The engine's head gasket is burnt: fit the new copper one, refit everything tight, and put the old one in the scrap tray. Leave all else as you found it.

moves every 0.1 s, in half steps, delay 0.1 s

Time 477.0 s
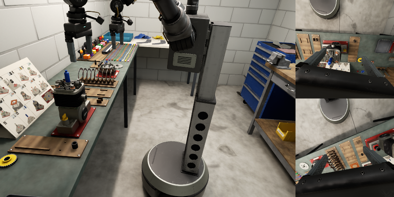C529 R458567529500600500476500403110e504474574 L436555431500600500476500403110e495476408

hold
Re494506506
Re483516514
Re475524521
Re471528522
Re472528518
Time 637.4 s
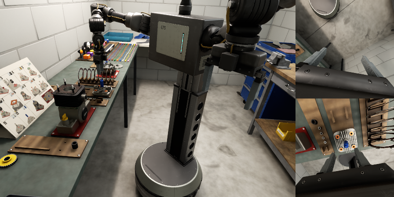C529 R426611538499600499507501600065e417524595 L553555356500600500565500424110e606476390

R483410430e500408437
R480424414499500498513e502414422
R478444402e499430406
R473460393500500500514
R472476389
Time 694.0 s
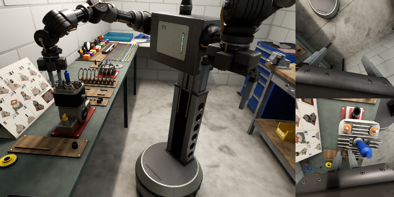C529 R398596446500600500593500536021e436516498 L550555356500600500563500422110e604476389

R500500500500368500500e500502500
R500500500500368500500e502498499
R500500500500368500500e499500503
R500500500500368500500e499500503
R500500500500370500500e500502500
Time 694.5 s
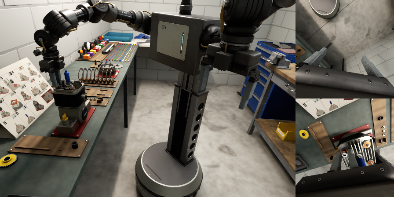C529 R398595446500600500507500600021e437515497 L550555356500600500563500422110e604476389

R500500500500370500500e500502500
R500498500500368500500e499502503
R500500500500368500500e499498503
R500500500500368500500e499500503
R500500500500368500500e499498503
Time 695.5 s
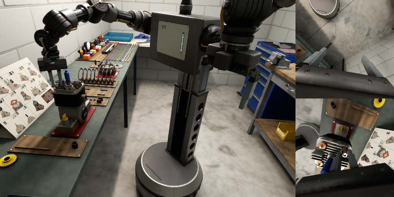C529 R398596446500600500422500438021e436515498 L550555356500600500563500422110e604476389

R501498502500442500500
R501500502500476500500
hold
R501500502500508500500
R500500500500550500500
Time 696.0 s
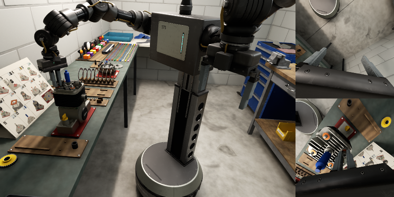C529 R398595446500600500440500420012e436514498 L550555356500600500563500422110e604476389

R500500500500594500500
R500500500500622500500
R501500502500626500500e500518494
R501500502500626500500e499508498
R501500502500626500500e501502497
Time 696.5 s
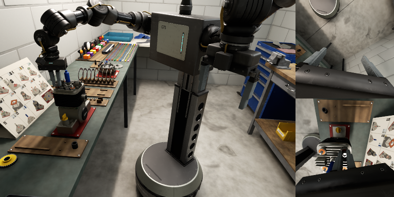C529 R398595446500600500400500492012e436519496 L550555356500600500563500422110e604476389

R501500502500628500500e501502497
R501500502500630500500e500500500
R501500502500630500500e500500500
R501500502500628500500e500502500
R501500502500628500500e499498503
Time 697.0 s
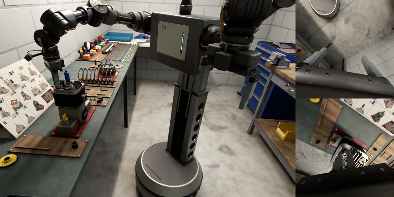C529 R398596446500600500456500590012e436519496 L550555356500600500563500422110e604476389

R503500501500628500500e499498503
R503500501500630500500e500498500
R503500501499628498500e501502497
R502500499499628498500e501504497
R502500499500626500500e503500497
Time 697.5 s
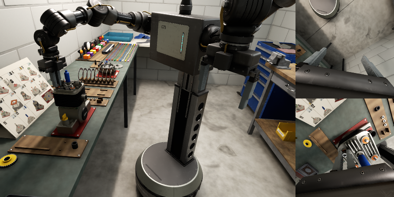C529 R398596446500600500560500580012e437519496 L550555356500600500563500422110e604476389

R502500499500628500500e500500500
R500500500500628500500e499498503
R500500500500630500500e497502503
R500500500500628500500e499498503
R500500500500628500500e499498503
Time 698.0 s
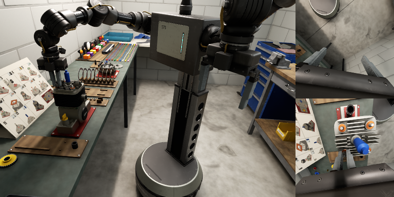C529 R398596446500600500600500495012e437519496 L550555356500600500563500422110e604476389

R500500500500626500500e500502500
R500500500500628500500e498504501
R500500500500622500500e499506498
R500500500500580500500
hold
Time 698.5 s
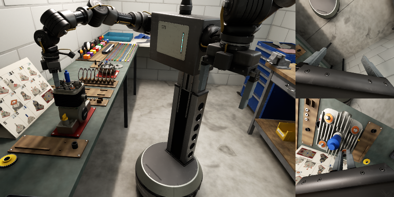C529 R398596446500600500545500411012e437519496 L550555356500600500563500422110e604476389

hold
hold
R500500500500500500510
R500500500500500500509
hold
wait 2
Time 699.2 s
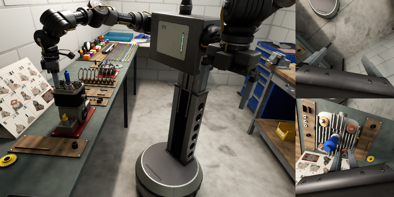C529 R398596446500600500539500408021e437520495 L550555356500600500563500422110e604476389

hold
R500500500500474500500
R500500500500426500500
R501498502500386500500
R501498502500372500500
R501498502500368500500e498488507
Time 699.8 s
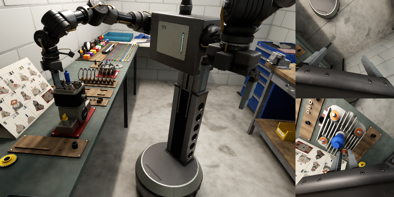C529 R398596446500600500573500432021e437517496 L550555356500600500563500422110e604476389

R500500500499370498500e500502500
R500500500499368498500e498504501
R500500500500368500500e499498503
R500500500500368500500e499500503
R500500500500370500500e500502500
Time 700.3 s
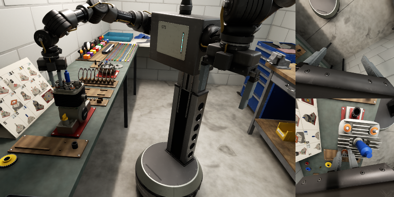C529 R398596446500600500593500537021e436516497 L550555356500600500563500422110e604476389

R500500500500368500500e500502500
R500500500500368500500e501496502
R500500500500368500500e499500503
R500498500500370500500e499498503
R500500500500368500500e499500503
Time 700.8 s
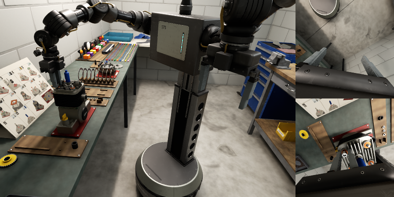C529 R398596446500600500508500600021e437515497 L550555356500600500563500422110e604476389

R500500500500368500500e499500503
R500500500500368500500e499502503
R500498500500368500500e500500500
R500500500500368500500e500500500
R500500500500370500500e499498503
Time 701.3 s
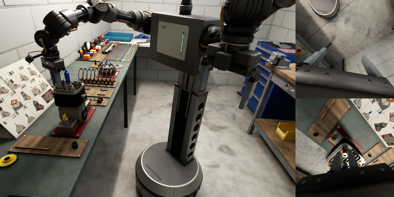C529 R398596446500600500413500550021e436516497 L550555356500600500563500422110e604476389

R501500502500370500500e497502503
R499498503499368498500e499498503
R500500500499376498500e500500500
R500500500500392500500
R500500500500422500479
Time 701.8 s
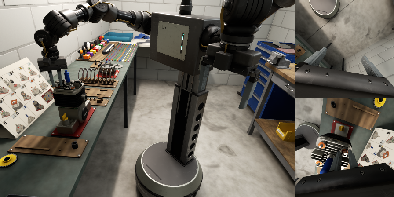C529 R398596446500600500416500446021e436515498 L550555356500600500563500422110e604476389

R501500502500460500500
hold
hold
hold
hold
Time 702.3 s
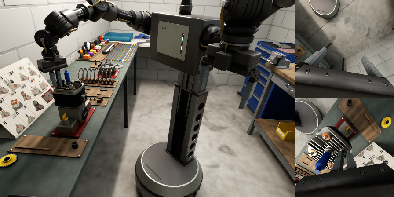C529 R398596446500600500440500420012e436513498 L550555356500600500563500422110e604476389

R501498502500528500500
R500498500500574500500
R500498500500610500500e500534487
R501498502500626500500
R501500502500630500500e501522491
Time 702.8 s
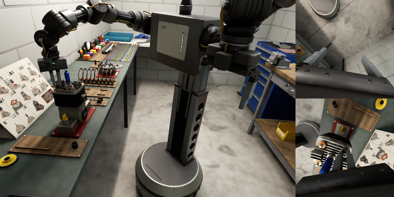C529 R398596446500600500409500460012e436517497 L550555356500600500563500422110e604476389

R501500502500628500500e501504497
R501500502500626500500e503498497
R501500502500628500500e500500500
R501500502500630500500e500498500
R501500502500628500500e500498500
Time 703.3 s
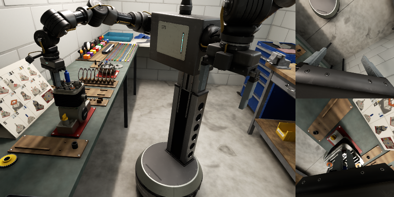C529 R398596446500600500422500563012e436519496 L550555356500600500563500422110e604476389

R503500501500628500500e500498500
R503500501500628500500e500502500
R503500501500628500500e503500497
R503500501500628500500e503500497
R503500501500628500500e500500500
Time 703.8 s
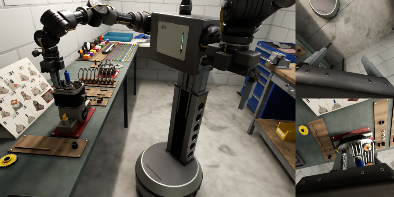C529 R397596446500600500520500598012e436519496 L550555356500600500563500422110e604476389

R503500501499630498500e500500500
R502500499499628498500e500500500
R502500499500628500500e500500500
R502500499500628500500e500498500
R500500500500628500500e500502500
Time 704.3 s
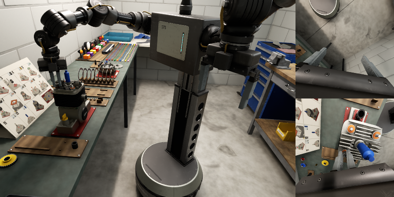C529 R398596446500600500596500528012e437519496 L550555356500600500563500422110e604476389

R500500500500628500500e500502500
R500500500500628500500e500502500
R500500500500628500500e497500503
R500500500500628500500e500500500
R500500500500602500500
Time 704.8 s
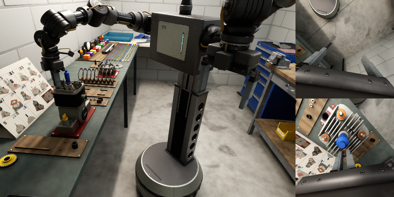C529 R398596446500600500569500427012e437519496 L550555356500600500563500422110e604476389

R500500500500556500500
hold
hold
hold
R500500500500498500510
R500500500500500500509
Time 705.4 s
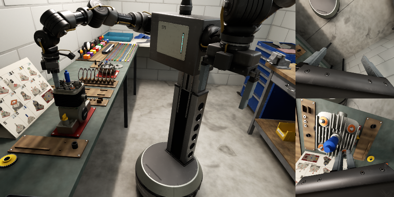C529 R398596446500600500539500408012e437520495 L550555356500600500563500422110e604476389

hold
R500500500500500500500
R500498500500472500500
R500498500500426500500
R501496502500388500500
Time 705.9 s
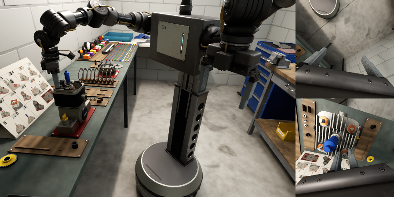C529 R398596446500600500544500410021e437520495 L550555356500600500563500422110e604476389

R501498502500372500500
R501498502500368500500e498486507
R500500500500368500500e499498503
R500500500500370500500e498504501
R500500500500370500500e498504501
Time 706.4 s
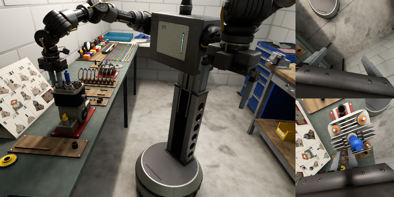C529 R398596446500600500600500493021e436516497 L550555356500600500563500422110e604476389

R500500500500368500500e500500500
R500500500500368500500e500500500
R500500500500368500500e500500500
R500500500500370500500e500500500
R500500500500368500500e500500500
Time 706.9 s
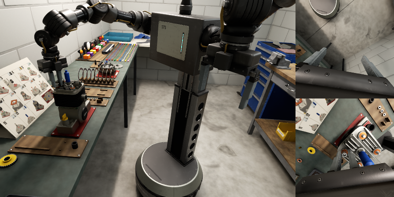C529 R398596446500600500551500586021e436516497 L550555356500600500563500422110e604476389

R500498500500368500500e500500500
R500498500500368500500e500500500
R501500502500368500500e500500500
R501500502500370500500e500500500
R500500500500370500500e500500500
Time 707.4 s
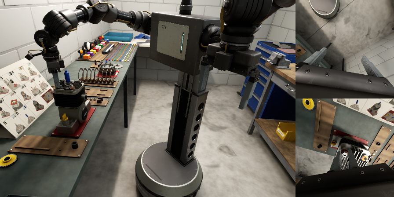C529 R398596446500600500444500583021e436516497 L550555356500600500563500422110e604476389

R500500500500368500500e500500500
R500500500500370500500e500500500
R500500500500368500500e499500503
R500498500500370500500e500500500
R500500500500376500500e500500500
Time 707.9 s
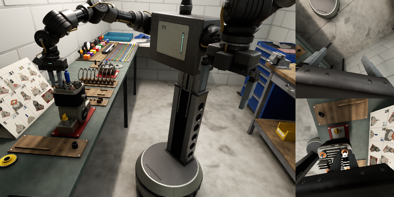C529 R398596446500600500401500486021e436516497 L550555356500600500563500422110e604476389

R500500500500392500500
R500500500500420500479
R499498503500460500500
hold
hold
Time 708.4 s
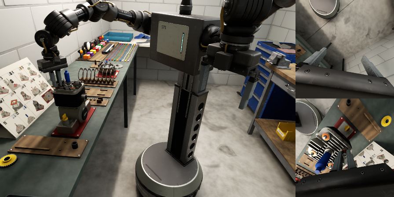C529 R398596446500600500440500420013e436514498 L550555356500600500563500422110e604476389

R501500502499526498500
R500500500500572500500
R500500500500610500500
R501500502500626500500
R501500502500628500500e501520491
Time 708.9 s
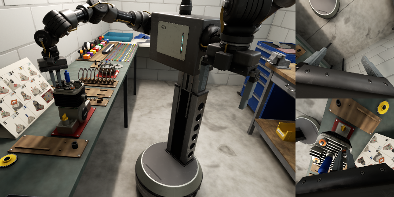C529 R398596446500600500413500450012e436517497 L550555356500600500563500422110e604476389

R501500502500628500500e499508498
R501500502500628500500e503498497
R501500502500628500500e503500497
R501500502500628500500e500500500
R501500502500628500500e500502500
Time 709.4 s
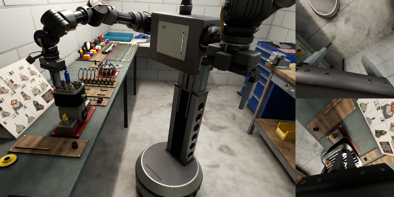C529 R398596446500600500416500554012e437519496 L550555356500600500563500422110e604476389

R501500502500628500500e500502500
R503500501500628500500e500500500
R503500501500628500500e500498500
R503500501500628500500e500498500
R503500501500628500500e500500500
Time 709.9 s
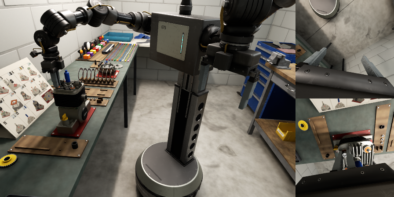C529 R397596446500600500509500600012e437519496 L550555356500600500563500422110e604476389

R503500501500628500500e500500500
R502500499500628500500e500500500
R502500499500628500500e500500500
R502500499500628500500e500502500
R502500499500628500500e497502503
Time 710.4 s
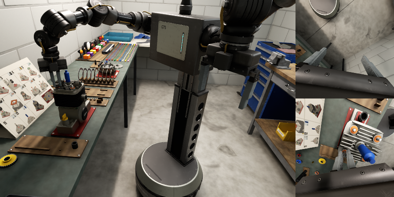C529 R398596446500600500593500538012e437519496 L550555356500600500563500422110e604476389

R500500500500628500500e500500500
R500500500500628500500e500500500
R500500500500628500500e500500500
R500500500500628500500e500500500
R500500500500602500500
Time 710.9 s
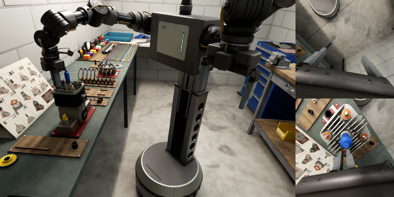C529 R398596446500600500576500435012e437519496 L550555356500600500563500422110e604476389

R500500500500556500500
hold
hold
hold
R500500500500500500510
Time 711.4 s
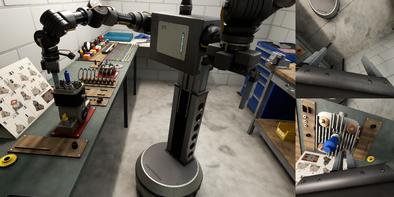C529 R398596446500600500539500408012e437520495 L550555356500600500563500422110e604476389

R500500500500500500509
hold
hold
R500500500500472500500
R500500500500426500500
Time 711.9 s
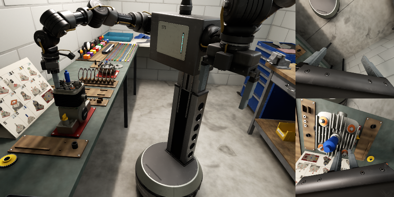C529 R398596446500600500540500408021e437520495 L550555356500600500563500422110e604476389

R501500502500386500500
R501500502500372500500
R501498502500368500500e498486507
R500500500500370500500e499498503
R499500498500370500500e499500503
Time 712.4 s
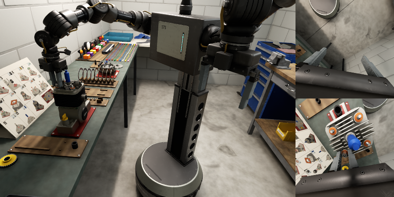C529 R398596446500600500598500482021e436516497 L550555356500600500563500422110e604476389

R500500500500368500500e500500500
R500498500500370500500e500502500
R500500500500370500500e500502500
R501500502500368500500e500500500
R501500502500368500500e498502501
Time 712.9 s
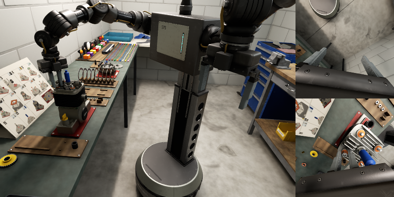C529 R398596446500600500560500580021e436516497 L550555356500600500563500422110e604476389

R500498500500368500500e500500500
R500500500500368500500e500500500
R500500500500368500500e500500500
R500500500500370500500e500500500
R500500500500368500500e500500500
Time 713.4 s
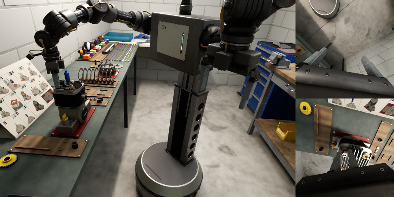C529 R398596446500600500453500588021e436516497 L550555356500600500563500422110e604476389

R500500500500370500500e500500500
R500500500500370500500e500500500
R500500500500370500500e500500500
R501500502500368500500e500500500
R501498502500368500500e500498500
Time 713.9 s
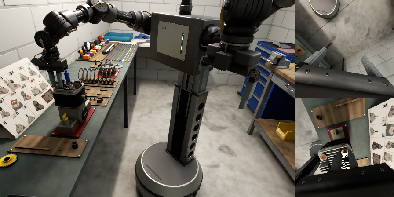C529 R398596446500600500400500497021e436516497 L550555356500600500563500422110e604476389

R498500501500376500500e499498503
R498498501500392500500
R500500500500422500479
R502500499500460500500
hold
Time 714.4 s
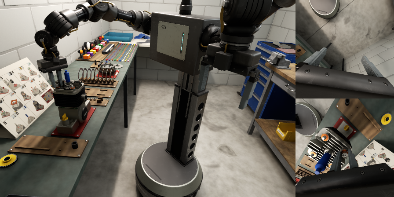C529 R398596446500600500439500421021e436514498 L550555356500600500563500422110e604476389

hold
hold
hold
R501500502499526498500
R501500502499574498500
R500500500500610500500
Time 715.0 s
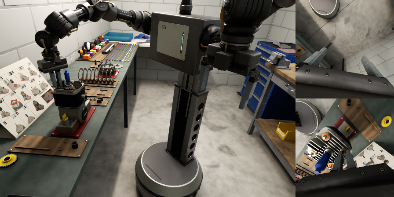C529 R398596446500600500432500427012e436515498 L550555356500600500563500422110e604476389

R501500502500626500500
R501500502500628500500e501522491
R501500502500628500500e501512496
R501500502500628500500e500502500
R501500502500628500500e500500500
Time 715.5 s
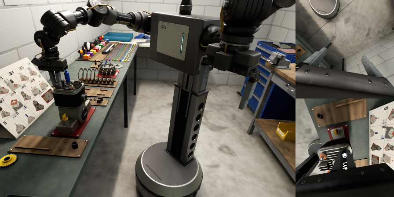C529 R398596446500600500401500514012e436519496 L550555356500600500563500422110e604476389

R501500502500630500500e500500500
R501500502500628500500e500500500
R503500501500628500500e500500500
R503500501500628500500e500500500
R503500501500628500500e500500500
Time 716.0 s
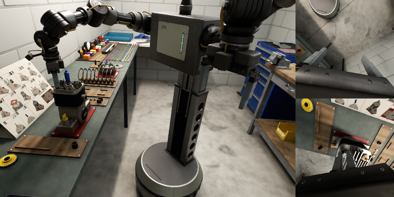C529 R397596446500600500467500594012e436519496 L550555356500600500563500422110e604476389

R503500501500628500500e500500500
R503500501500630500500e500500500
R503500501500630500500e500500500
R502500499500626500500e500502500
R502500499500628500500e500500500
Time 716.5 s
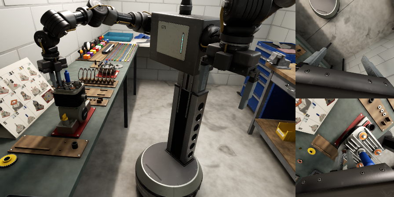C529 R397596446500600500569500573012e436520496 L550555356500600500563500422110e604476389

R502500499500628500500e500500500
R502500499500628500500e497500503
R500500500500630500500e500500500
R500500500500630500500e500500500
R500500500500616500500e497502503
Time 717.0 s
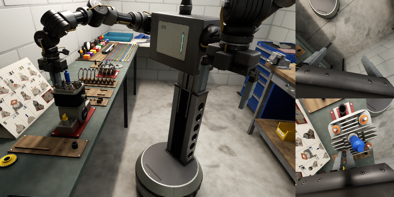C529 R398596446500600500596500473012e437520496 L550555356500600500563500422110e604476389

R500500500500590500500e497502503
R500500500500574500500
R500500500500566500500e501504497
R500500500500552500500
R500500500500528500500
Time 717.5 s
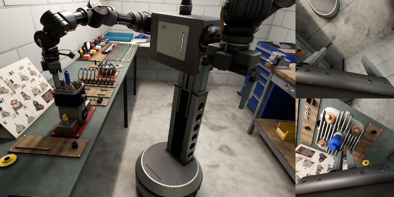C529 R398597446500600500551500414013e437520495 L550555356500600500563500422110e604476389

hold
R500500500500504500500
hold
hold
R500500500500500500510
